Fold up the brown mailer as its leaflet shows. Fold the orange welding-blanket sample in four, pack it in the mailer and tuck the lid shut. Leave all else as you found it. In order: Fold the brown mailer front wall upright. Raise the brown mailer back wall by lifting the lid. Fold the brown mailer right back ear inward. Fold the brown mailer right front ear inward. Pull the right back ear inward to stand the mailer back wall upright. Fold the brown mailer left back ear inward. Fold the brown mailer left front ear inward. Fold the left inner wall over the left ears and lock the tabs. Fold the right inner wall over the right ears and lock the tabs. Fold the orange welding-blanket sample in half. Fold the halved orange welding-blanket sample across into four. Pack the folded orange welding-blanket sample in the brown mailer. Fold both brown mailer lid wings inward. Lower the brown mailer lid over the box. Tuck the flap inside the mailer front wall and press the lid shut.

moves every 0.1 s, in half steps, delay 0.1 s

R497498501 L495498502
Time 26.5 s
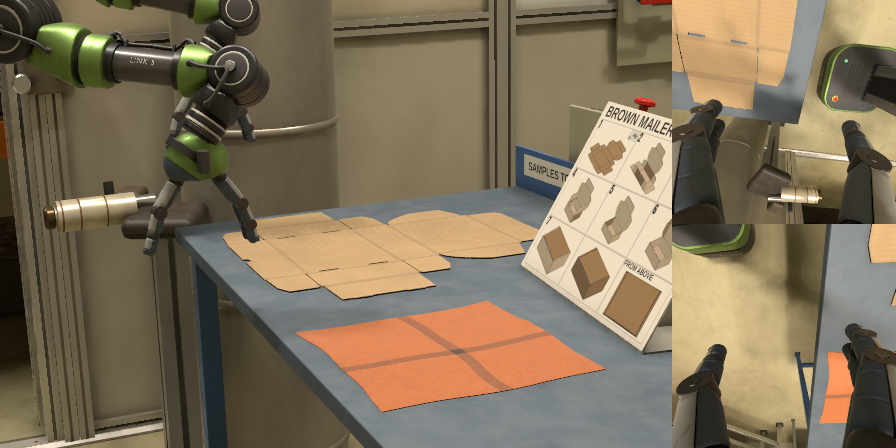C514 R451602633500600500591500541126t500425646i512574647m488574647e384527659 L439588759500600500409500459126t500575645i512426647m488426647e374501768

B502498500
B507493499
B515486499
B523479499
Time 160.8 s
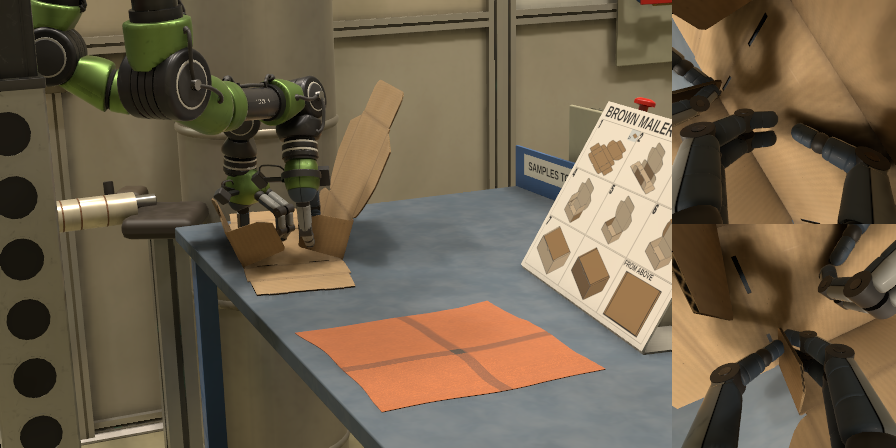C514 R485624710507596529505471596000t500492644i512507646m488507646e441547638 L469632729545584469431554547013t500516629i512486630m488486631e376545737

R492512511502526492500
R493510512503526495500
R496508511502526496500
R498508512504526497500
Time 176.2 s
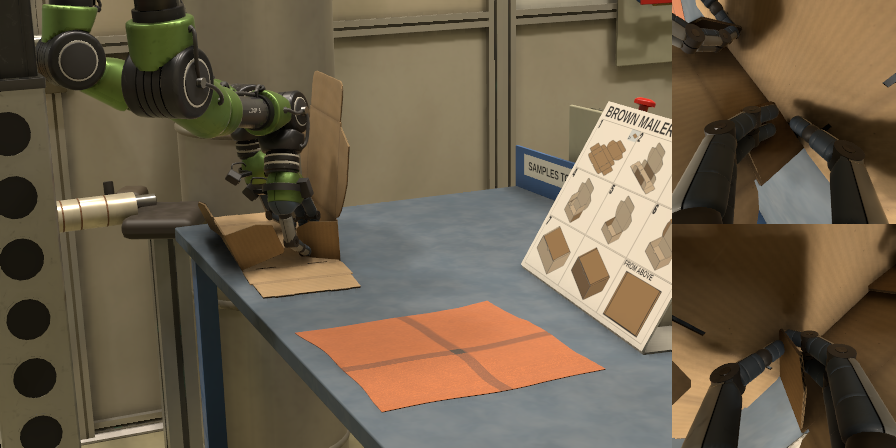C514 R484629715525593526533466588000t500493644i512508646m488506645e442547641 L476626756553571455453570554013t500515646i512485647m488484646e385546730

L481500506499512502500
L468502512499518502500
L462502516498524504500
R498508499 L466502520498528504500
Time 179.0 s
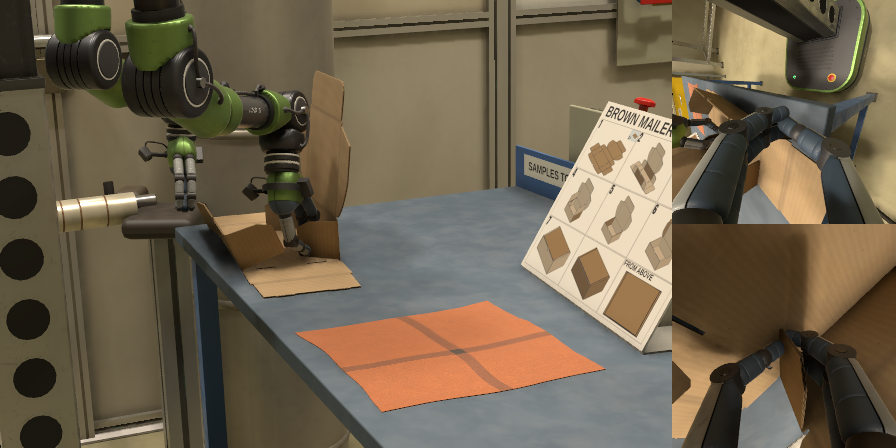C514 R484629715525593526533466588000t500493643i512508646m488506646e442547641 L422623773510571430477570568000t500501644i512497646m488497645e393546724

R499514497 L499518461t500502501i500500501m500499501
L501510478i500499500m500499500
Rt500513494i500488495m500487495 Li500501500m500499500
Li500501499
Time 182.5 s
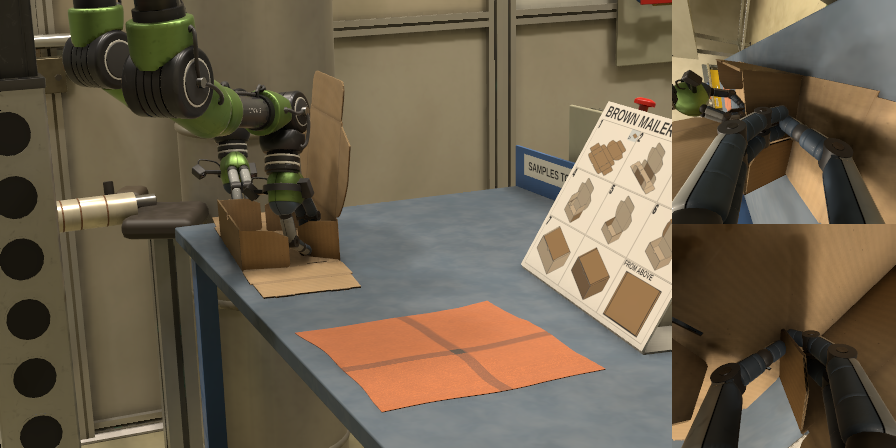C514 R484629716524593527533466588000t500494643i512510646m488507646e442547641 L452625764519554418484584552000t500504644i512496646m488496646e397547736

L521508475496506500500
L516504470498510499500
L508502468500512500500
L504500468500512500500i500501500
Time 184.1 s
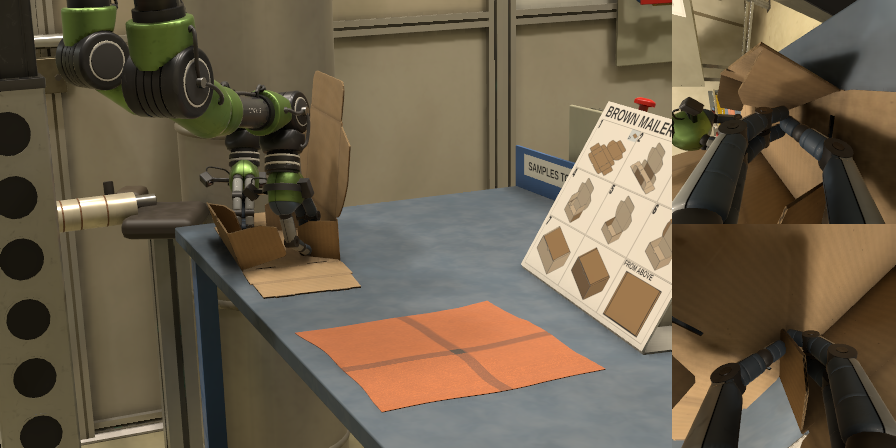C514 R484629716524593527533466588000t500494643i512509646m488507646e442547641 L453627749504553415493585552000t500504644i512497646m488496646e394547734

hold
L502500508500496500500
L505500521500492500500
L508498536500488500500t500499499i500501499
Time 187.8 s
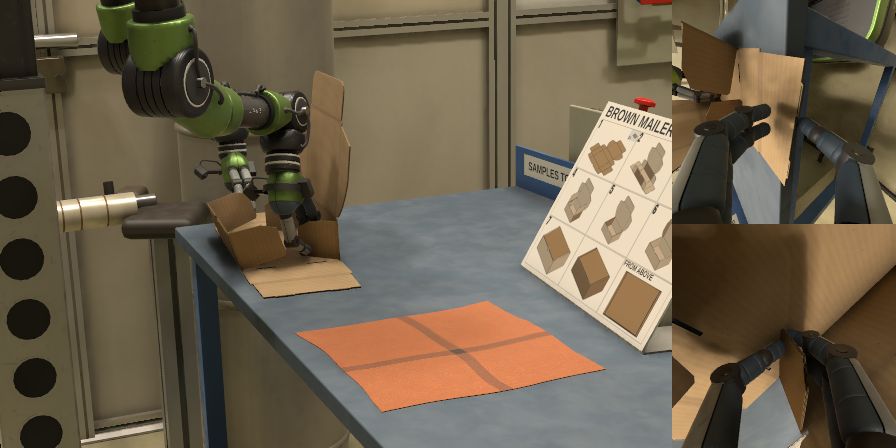C514 R484629716524593527533466588000t500494643i512509646m488507646e442547641 L449633794521562424483579559029t500524645i512477647m488478647e407545757

L500476496
L501472498
L500470496
L501470494
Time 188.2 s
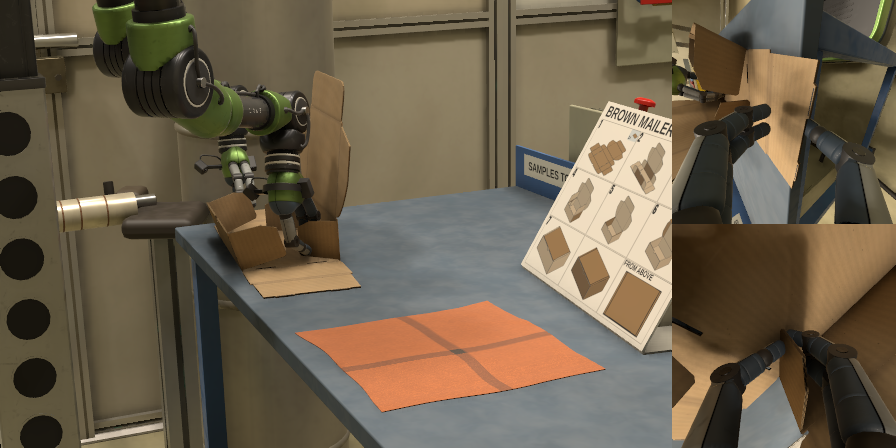C514 R484629716524593527533466588000t500494643i512509646m488506646e442547641 L450629793521562424483579559029t500524645i512477647m488478647e406545754

L501466489
L503460486t500499500
L505456482
L504454480
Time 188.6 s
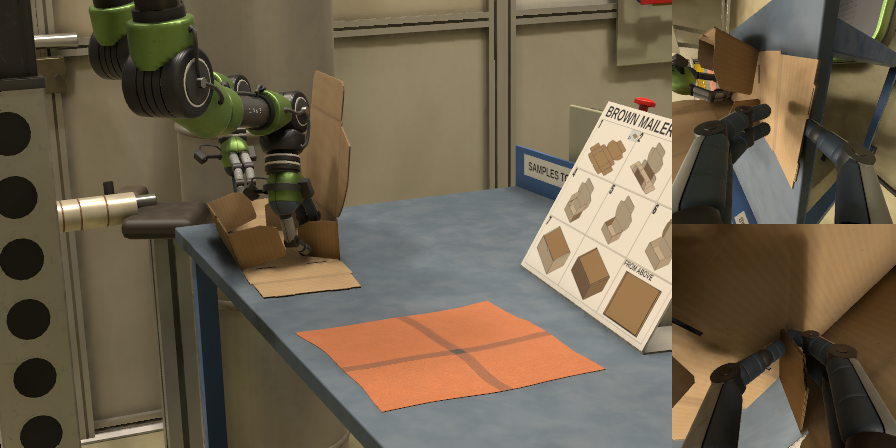C514 R484629716524593527533466588000t500494643i512509646m488506646e442547641 L450624792521562424483579559030t500524645i512477647m488478647e404546751

L504454480t500498500
L505456478
L506462481
L505468482
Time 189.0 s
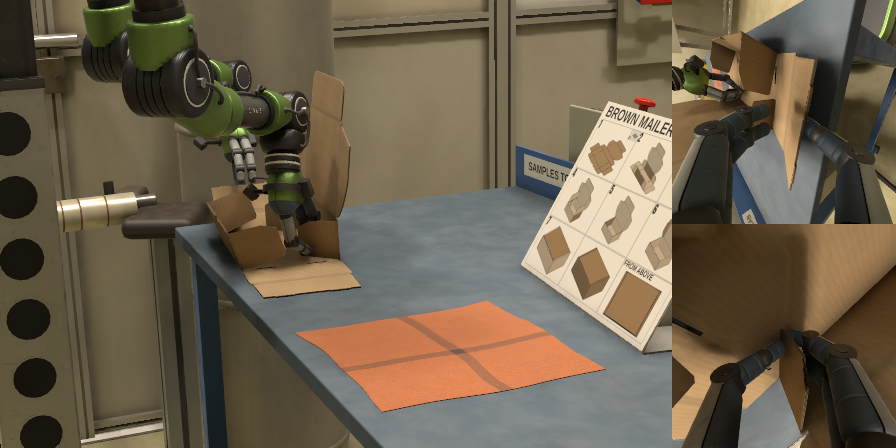C514 R484629716524593527533466588000t500494643i512509646m488506646e442547641 L451616789521562424483579560030t500525646i512477647m488478647e402547746

L502480488t500498500
hold
L500496496
hold
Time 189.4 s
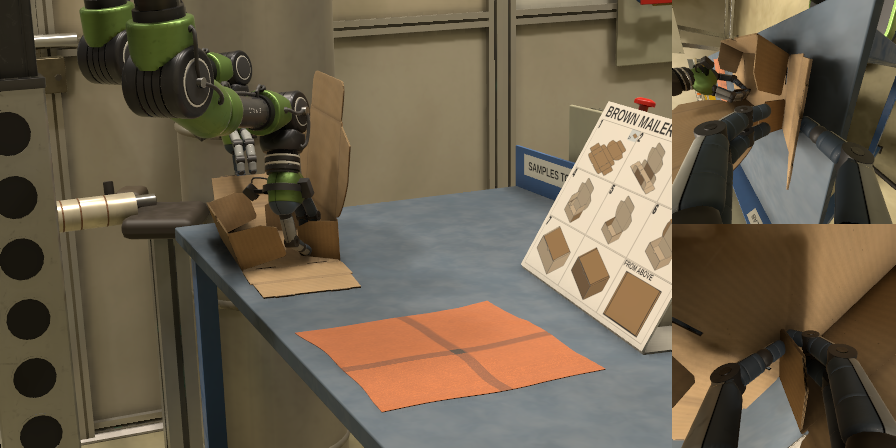C514 R484629716524593527533466588000t500494643i512509646m488506646e442547641 L451611786521562424483579559029t500524646i512477647m488478647e401547744

Lt500498499
L501498498
L502488492t500498499
L504476484
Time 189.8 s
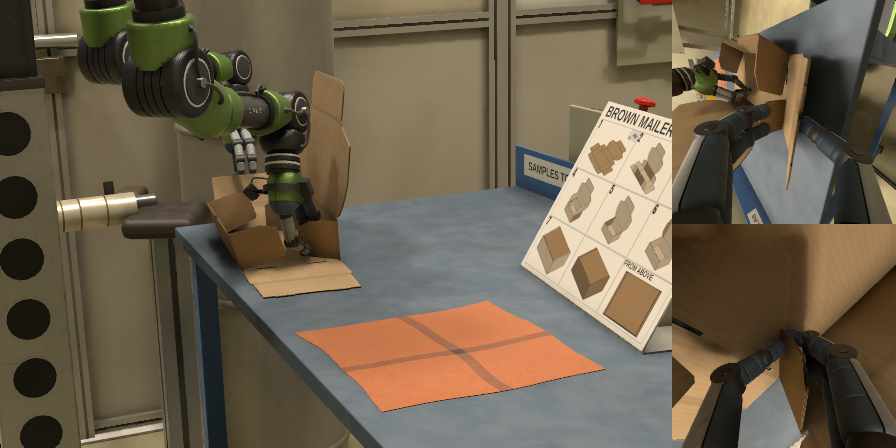C514 R484629716524593527533466588000t500494643i512509646m488506646e442547641 L451611786521561424483579559028t500523646i512477647m488478647e401547744

L508464473
L511456463
L514452453
L516454450
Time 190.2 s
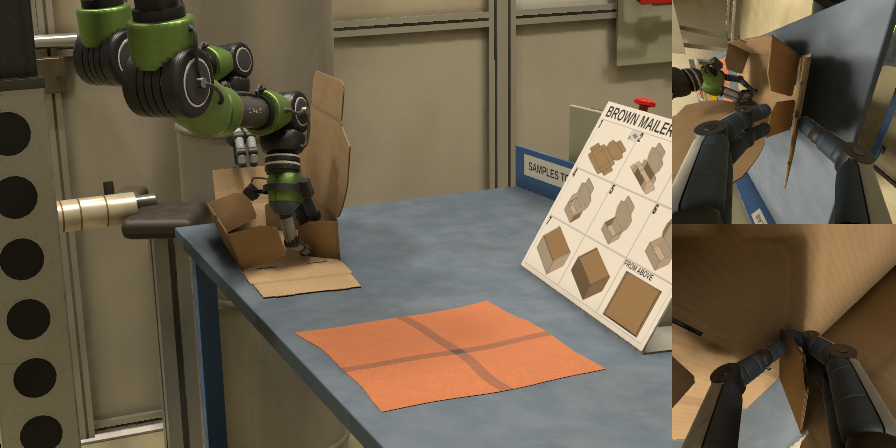C514 R484629716524593527533466588000t500494643i512509646m488506646e442547641 L453606782521562424483579559028t500523645i512477647m488478647e400547741

L517460443500500500500
L518464442502500501500
L520470438
L520476435t500499500
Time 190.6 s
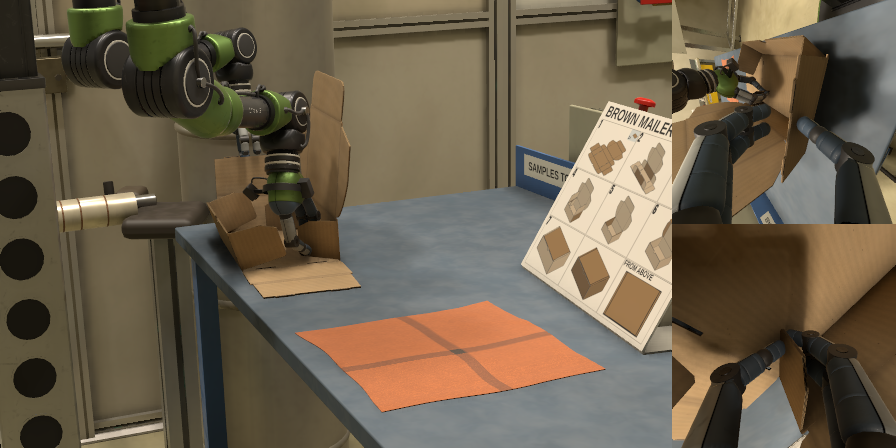C514 R484629716524593527533466588000t500494643i512509646m488506646e442547641 L455599774521562424483578560028t500523645i512477647m488478647e396547735

L521482434503500499500
L521488434
L520494438504500500500
L519500444504500500500
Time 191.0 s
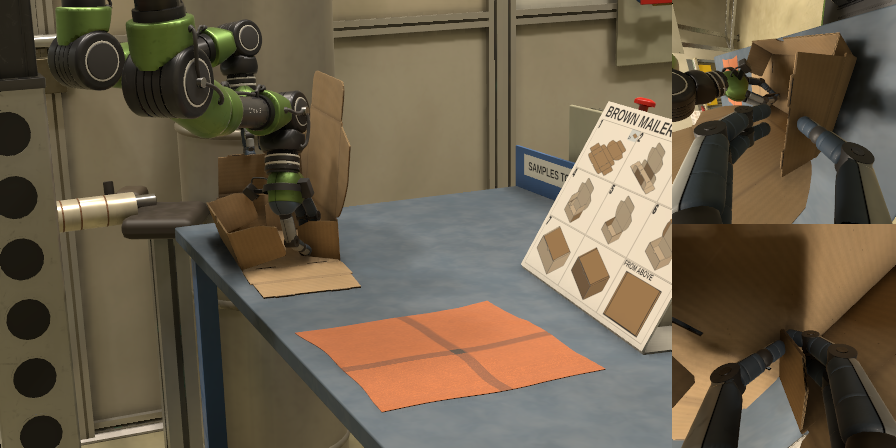C514 R484629716524593527533466588000t500494643i512509646m488506646e442547641 L459595762521564426483577562029t500524645i512477647m488478647e391547730

L515506456504500500500
L512510466504500500500
L507512474504500502500
L506510481504500502500
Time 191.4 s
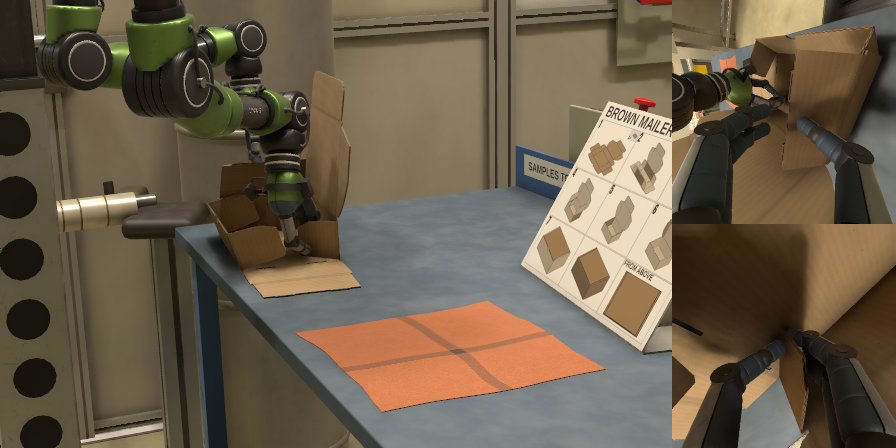C514 R484629716524593527533466588000t500494643i512509646m488506646e442547641 L462596754520566428483575564028t500523645i512477647m488478647e387546729

L503508486
L502504492
hold
L501500498500500500500
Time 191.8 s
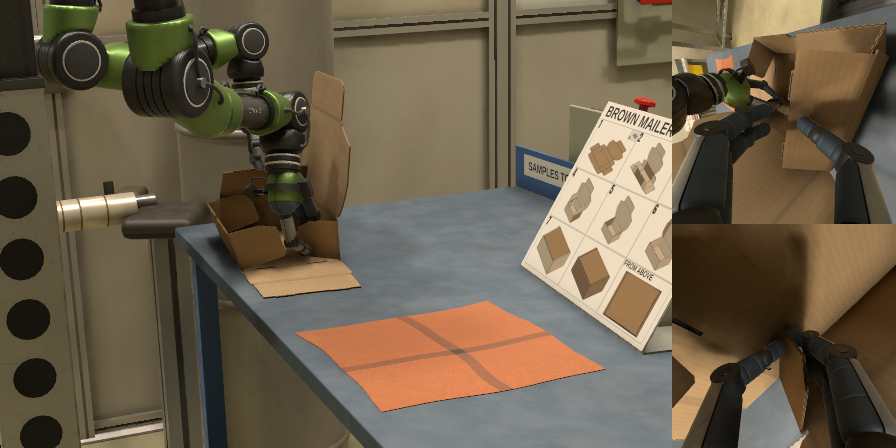C514 R484629716524593527533466588000t500494643i512509646m488506646e442547641 L463597752520568429482573565028t500523645i512477647m488478647e386546729

hold
L501502498i500501500m500501500
L501506498502500501500t500495499i500504499m500504499
L504512497504500502500t500491497i500508498m500508498
R498510495 L504518497504500500500t500486495i500511496m500512496
L504520497506500501500t500488496i500510497
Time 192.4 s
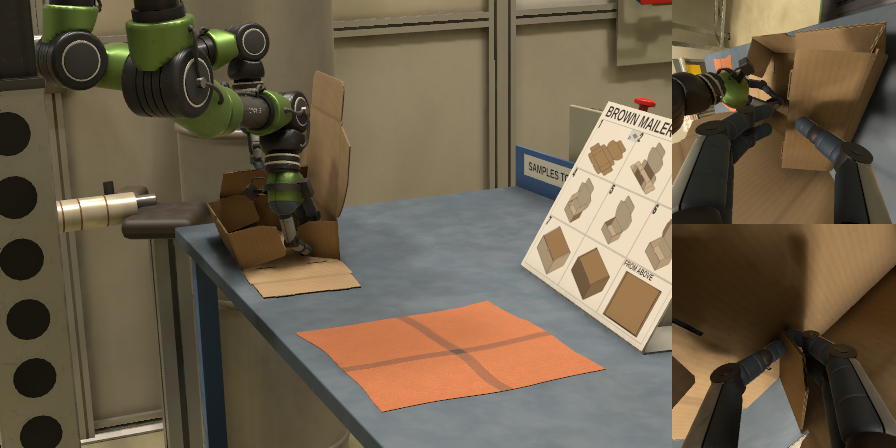C514 R484629716524593527533466588000t500494643i512509646m488506646e442547641 L463598751519569430482572566022t500520645i512481646m488481646e386546729

R497508496 L502520496506500501500t500490497i500508498m500508498
L501518498510500503500t500495499
R497506496 L498518499511500504500t500495499i500505499m500505499
L498518499516500504500t500495499i500505499m500506499
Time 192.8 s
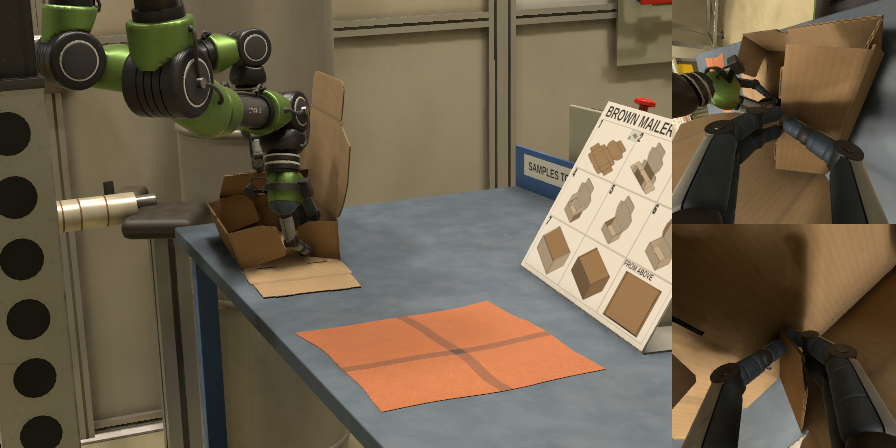C514 R484629715524593527533466588000t500493643i512509646m488506646e442547641 L464601751519572433481570569000t500507640i512491643m488491643e385546729

L499518502520500504500i500506498m500507498
R499504497 L499518502524500506500
L500514500529500509500
L500510496532500508500
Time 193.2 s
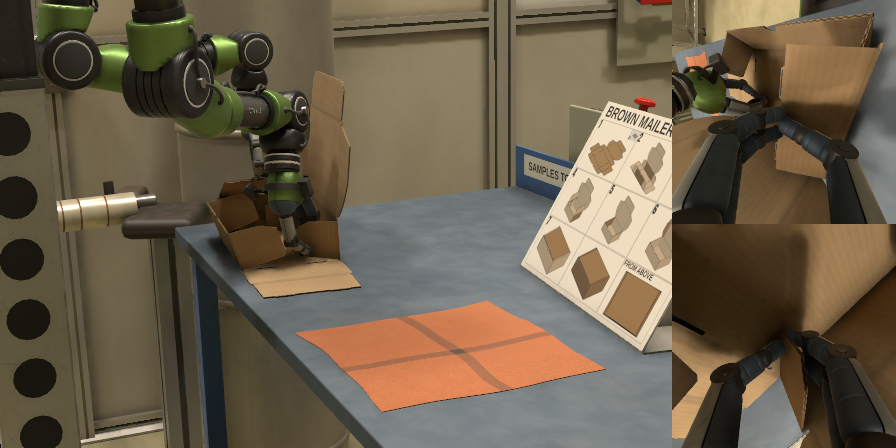C514 R484629715524593527533466588000t500493643i512508646m488506646e442547641 L464604751516579441479561576000t500503639i512493643m488493643e383546729

R499502497 L499506493535500510500
L500506491538500510500
R499500497 L500504491539500512500
L500502491540500511500
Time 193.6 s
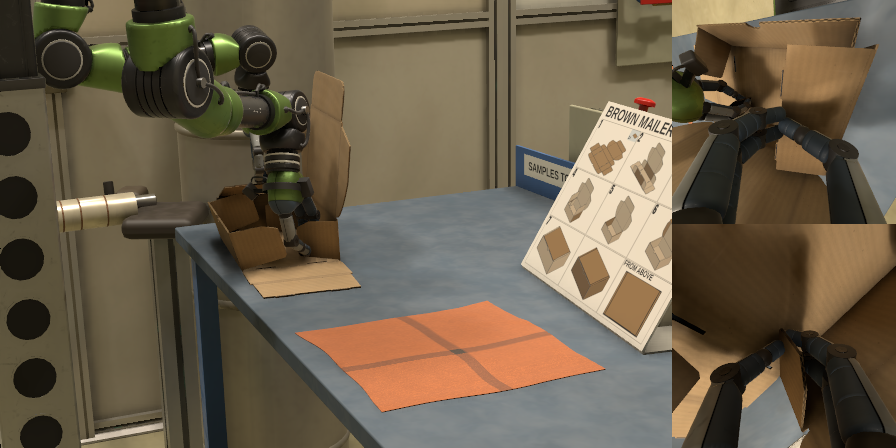C514 R484629715524593526533467588000t500493644i512508646m488506646e442547641 L464605751512590458476543587000t500503639i512493643m488493643e380545731

L502502492537500511500
R498498499 L501504494530500507500
L499504497518500505500
hold
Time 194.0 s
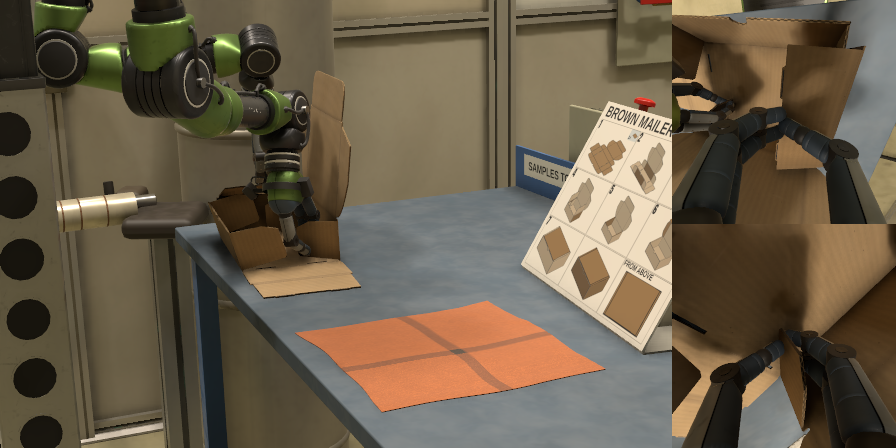C514 R483629715524594526533467588000t500493644i512508646m488506646e442547641 L464606750506598479474522594000t500503639i512494643m488494643e380545735

R500500500
L498500499500500500500t500502501i500500501m500501500
Lt500508504i500495502m500495502
R498500499 Lt500511505i500492503m500493503
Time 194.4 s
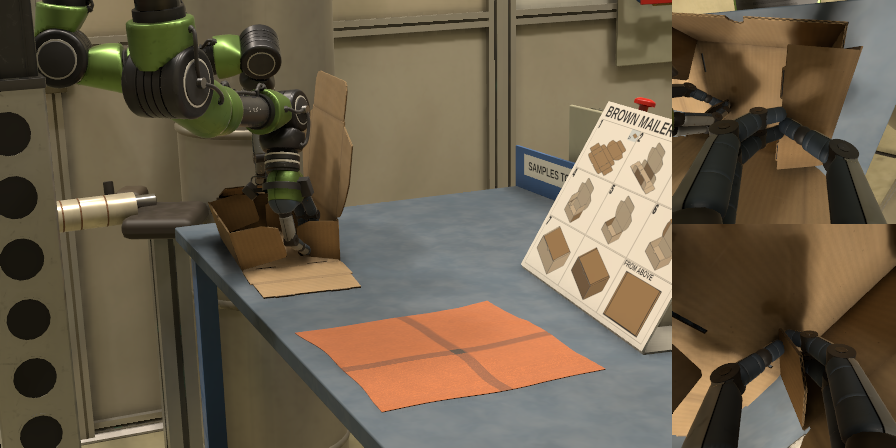C514 R483628715524594526533467588000t500493644i512508646m488506646e442547641 L464605750505598482474519595000t500504640i512494643m488494643e380546736

Lt500507504i500495503m500496503
Li500498502
Lt500499500i500501500m500501500
Lt500492497i500507498m500506498
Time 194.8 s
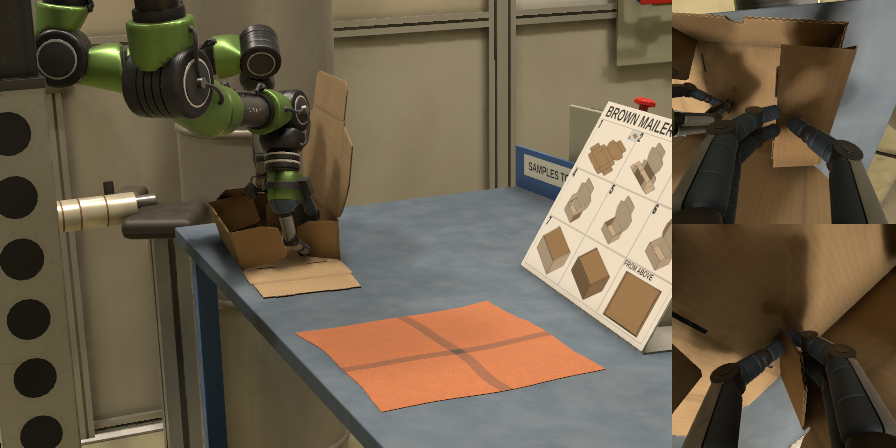C514 R483628715524594526533467588000t500493644i512508646m488506646e442547640 L464606750505598482474519595006t500512644i512488646m488489646e380546736

Lt500486493i500512495m500511495
Lt500487494
Li500508497m500508497
Lm500506498
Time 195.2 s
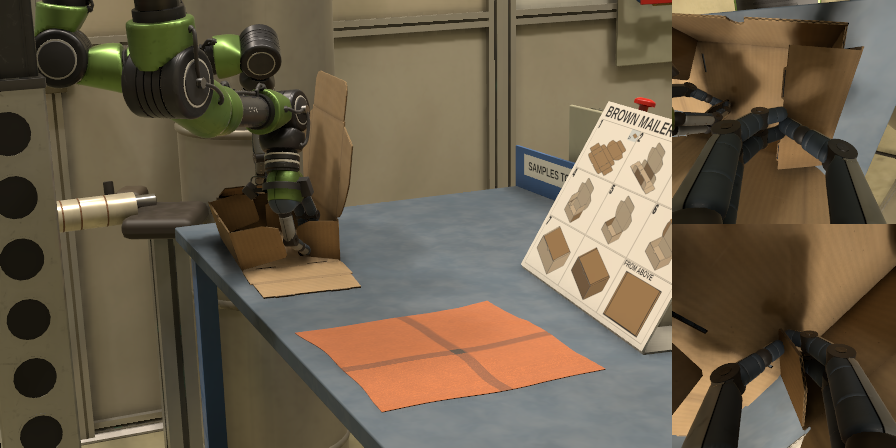C514 R483628715524594526533467588000t500493644i512508646m488506646e442547640 L464605750505598482474519595000t500503640i512495643m488495643e380545736

L498502504t500496499i500504499m500505499
L497502510496500500500t500503502i500499501m500499501
L497504514t500512504i500490502m500490502
L497506514494500499500t500515505i500488503m500488503
L498506512495500497500t500514503i500486502m500485502
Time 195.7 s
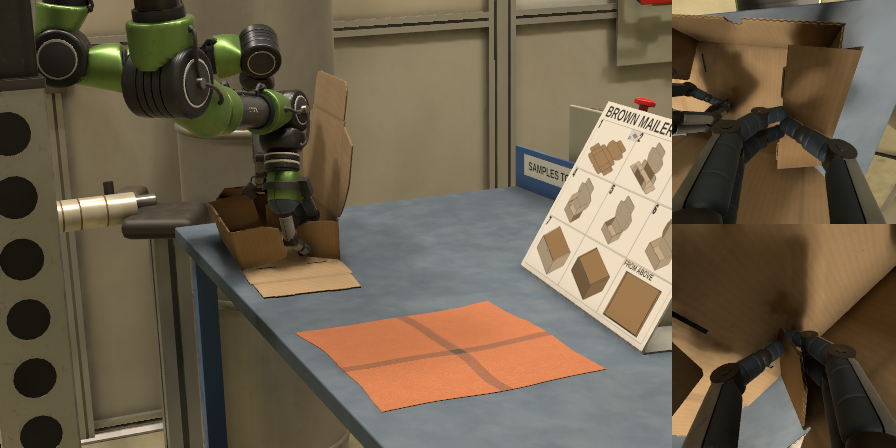C514 R483628715524594526533467588000t500493644i512508646m488506646e442547640 L464606751505598480474520594000t500506642i512493644m488494644e380546735

L497504510495500497500t500509502i500488502m500487502
L496504507495500497500t500507500i500489501m500488501
Rt500510497i500485492m500482490 L497504505496500500500i500491501m500491501
L495504504496500500500i500494500m500498500
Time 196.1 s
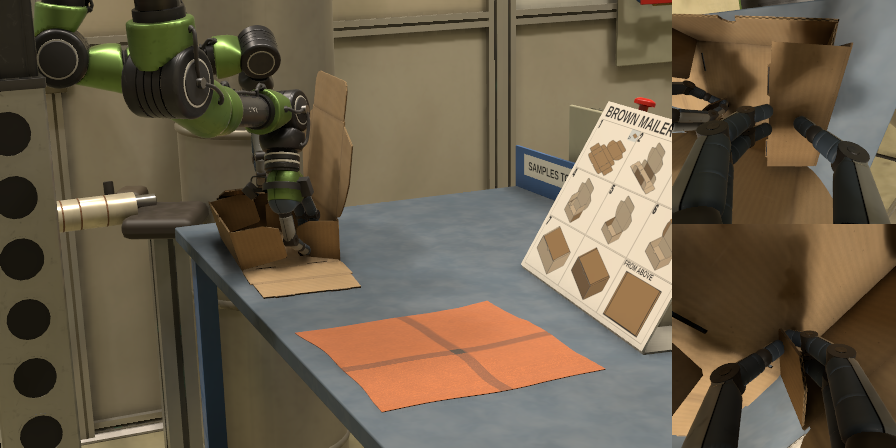C514 R483628715524594526533467588000t500493644i512508646m488506646e442547640 L463606753507597477475524594025t500520646i512478647m488478647e379545734

Lm500502500
Li500499500m500504500
Li500501500m500505500
Li500504500m500505500
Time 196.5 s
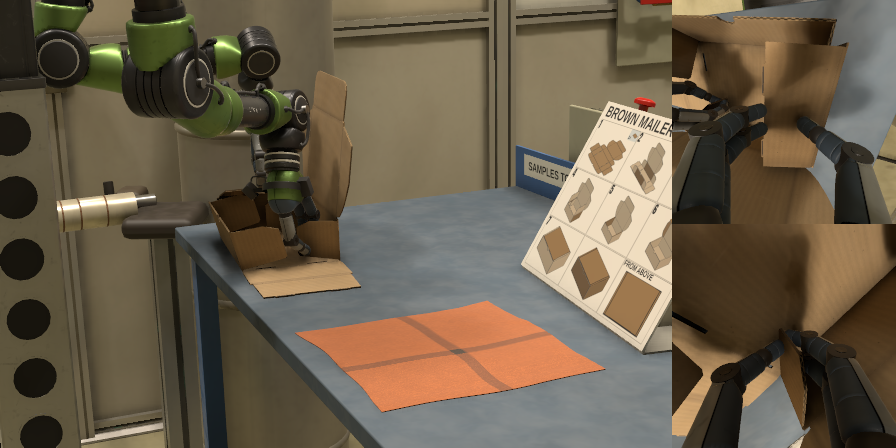C514 R483628715524594526533467588000t500493644i512508646m488507646e442547640 L463607754507597475475526593032t500523645i512473647m488475647e379545734

Li500505500
Lm500504499
Lm500504499
hold
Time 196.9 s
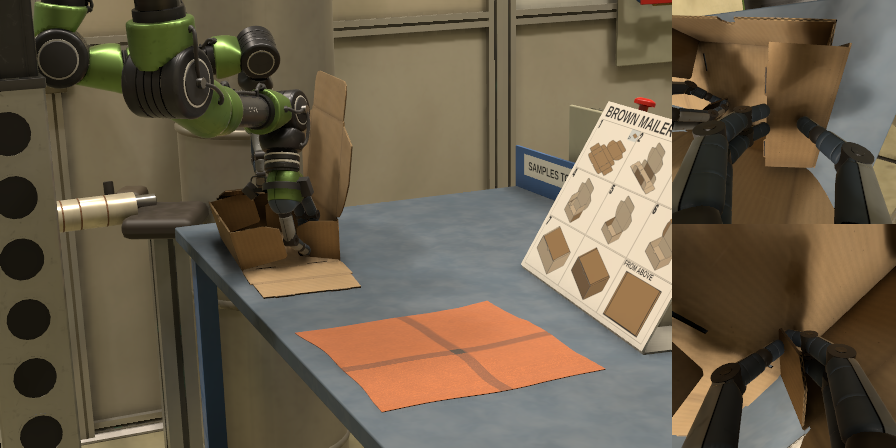C514 R483628715524594526533467588000t500493644i512508646m488507646e442547640 L463607753507596475475526593029t500523645i512477647m488478647e379545733

hold
L498502499494500499500
L498504499486500497500
L499504502478500495500i500501499
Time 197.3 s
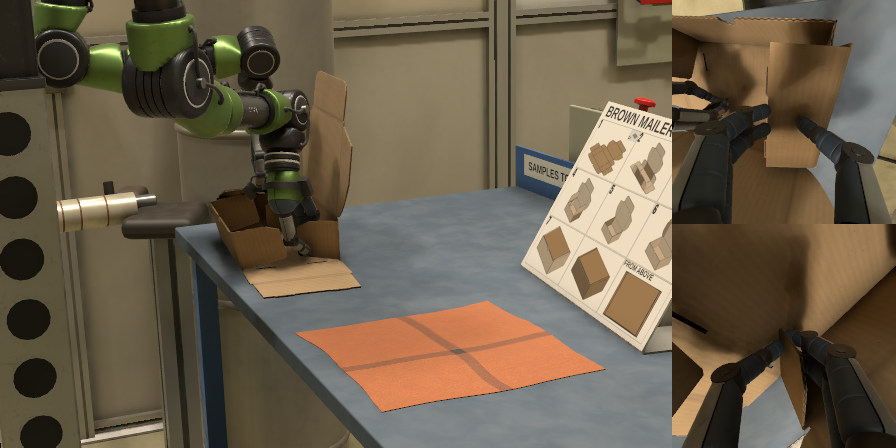C514 R483628715524594526533467588000t500493644i512508646m488507646e442547640 L463607753507596474475527593028t500523645i512478647m488479646e379545733

L499504502474500493500i500501500m500501500
L497504501474500493500t500496499i500505499m500505499
L497504501476500494500t500496499i500505499m500504499
L497504501482500495500t500496499i500506499m500505499
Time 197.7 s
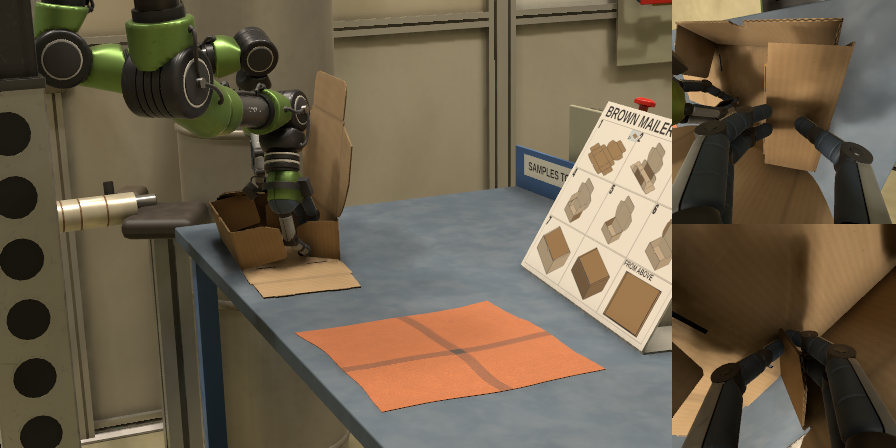C514 R483628715524594526533467588000t500493644i512508646m488507646e442547640 L463607754511591461476541588023t500520644i512479646m488481646e380545731

Lt500496500i500505499m500504499
L499502497t500496500i500505499m500505499
L500502496502500501500t500496500i500505499m500505499
L501502494508500502500t500496499i500505499m500505499
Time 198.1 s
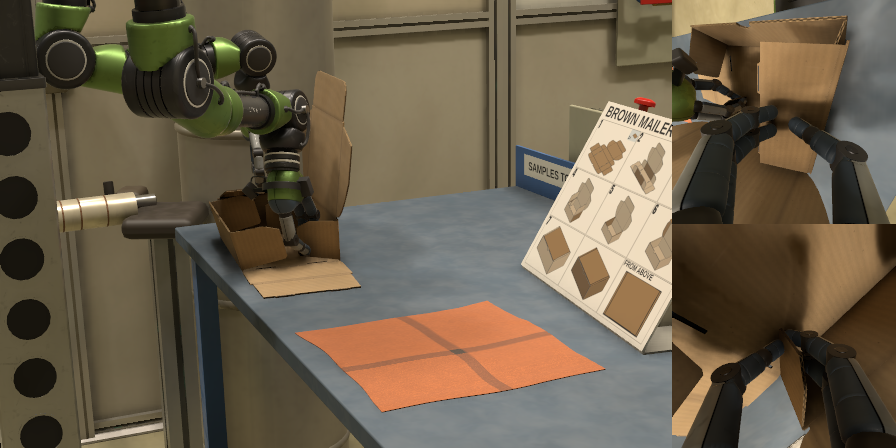C514 R483628715524594526533467588000t500493644i512508646m488506646e442547640 L463607754513588454477548585010t500513643i512485645m488486645e381546730

L501502494512500502500t500496499i500506499m500505499
Lt500495499i500506499m500505499
Lt500495499i500505499m500505499
L499500497t500509505i500493503m500494503
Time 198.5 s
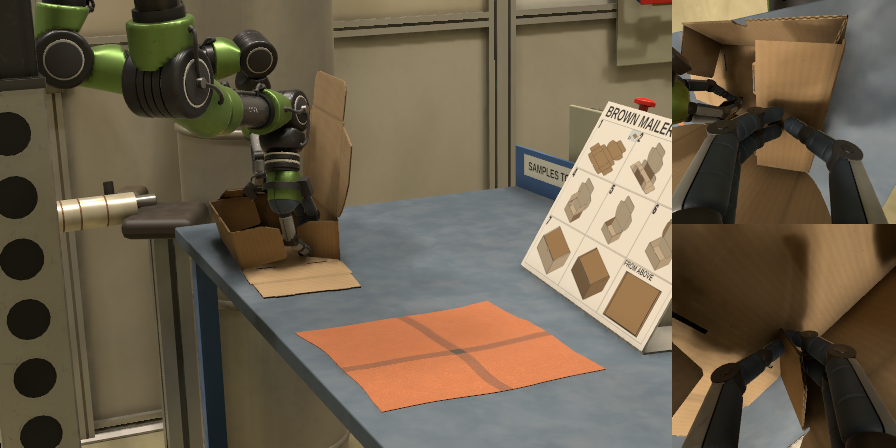C514 R483628715524594526533467588000t500493644i512508646m488506646e442547640 L463608753511590459476543587000t500508641i512492644m488492644e380545731

Lt500510505i500491504
Lt500511504i500490503
Lt500509503i500496501
L498502499504500502500t500509503i500500499
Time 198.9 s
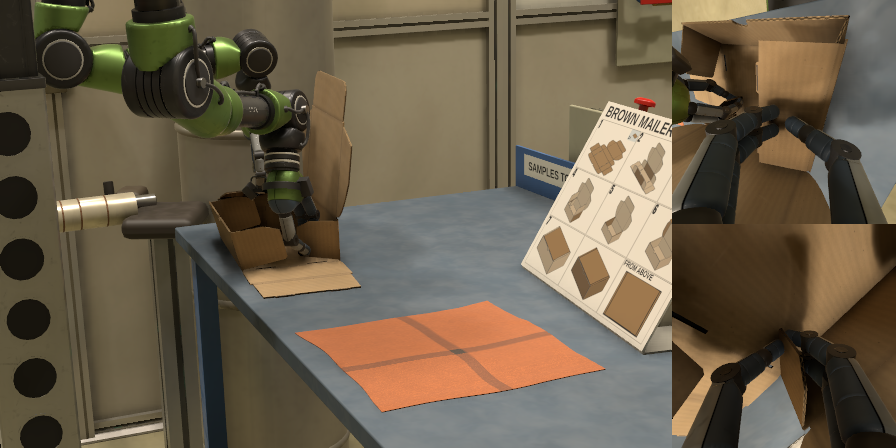C514 R483628715524594526533467588000t500493644i512508646m488507646e442547640 L464608753511590459476543587007t500510644i512485647m488487647e380545731

L497502505513500505500t500509503m500499500
L497500510526500507500t500511503i500500499m500498500
R500498500 L497498505534500509500t500511502i500499500
L499496497538500510500t500512502i500496501m500496500
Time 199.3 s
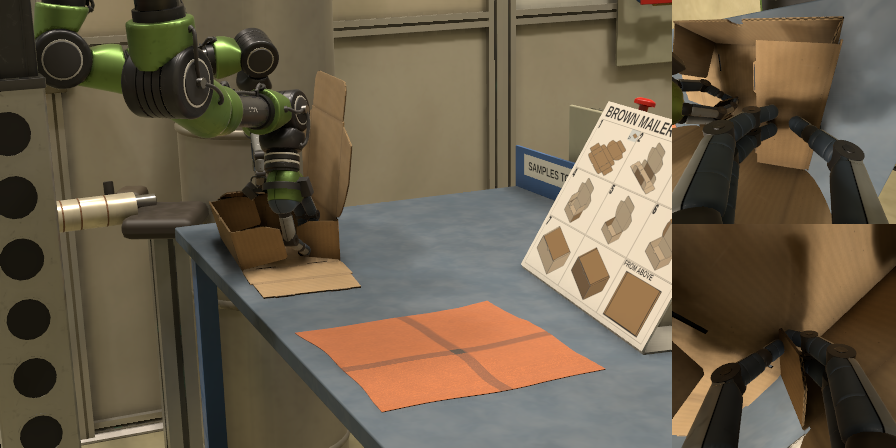C514 R483628715524594526533467588000t500493644i512508646m488507646e442547640 L463608754509593465475536590013t500515645i512485646m488485647e380545732

L499496493538500510500t500508501
L501496494535500510500t500501499i500495500m500494500
L500498496527500508500t500498499i500495500m500494500
L499498497518500505500t500499499i500493500m500492500
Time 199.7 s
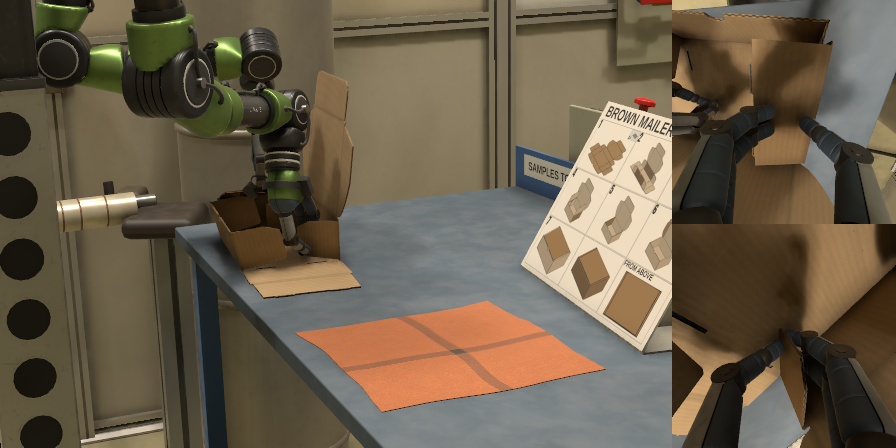C514 R483628715524594526533467588000t500493644i512508646m488506646e442547640 L463607754504599487474514596026t500526647i512482647m488482647e380546735

L497500501i500493500m500492500
Rt500510496i500486493 L496502503t500502499i500492500m500492500
R498498499 L496504503t500503500i500493500m500492500
L496504503t500504500i500492500m500492500
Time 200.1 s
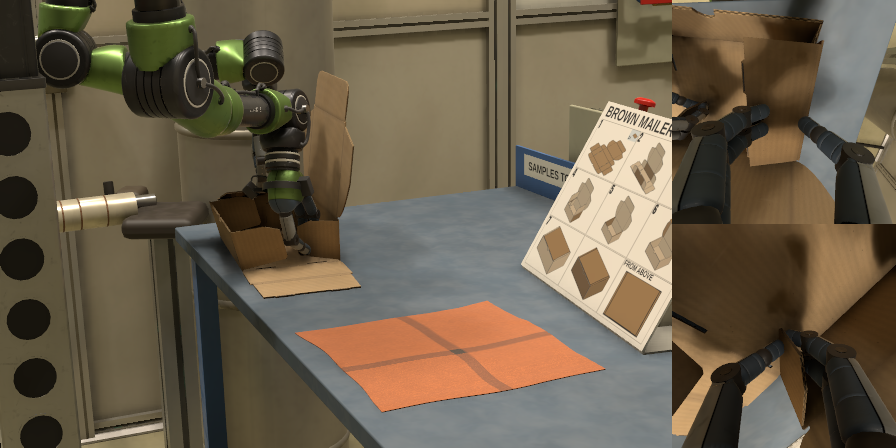C514 R484628715524594526533467588000t500493644i512508646m488506646e442547640 L463607755501600494474506596033t500525646i512475646m488475646e381546737

L496502503t500505500i500492500m500492500
L497502505t500505500i500491500m500491500
L497502505t500505500i500492500m500492500
L497504505t500505500i500491500m500491500
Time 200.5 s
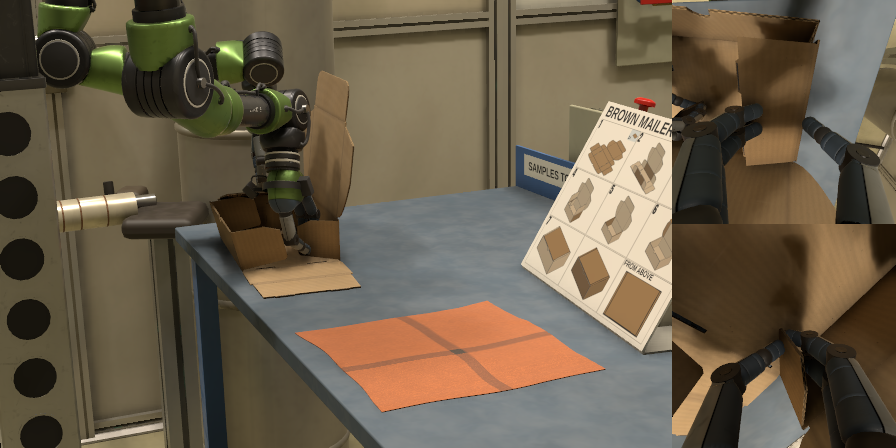C514 R484628715524594526533467588000t500493644i512508646m488506646e442547640 L463607755501600494474506596043t500529646i512469646m488469646e381546736

L496504503t500504500
L496504503t500506500i500492501m500492501
L496504503
L498506504t500506500i500492501m500492501
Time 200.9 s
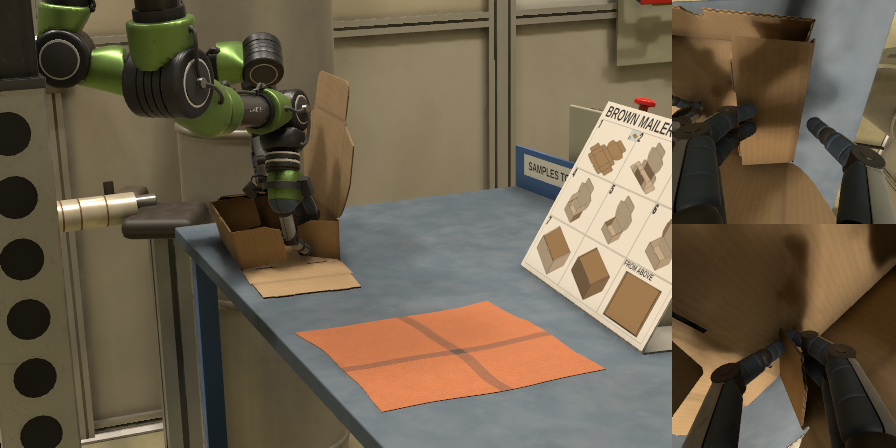C514 R484628715524594526533467588000t500493644i512508646m488506646e442547640 L463608756501600494474506596056t500535646i512462646m488461646e381546736

L498506504
L498508504498500499500t500504500i500493500m500493500
L498512504493500496500
L497516501489500496500m500496500
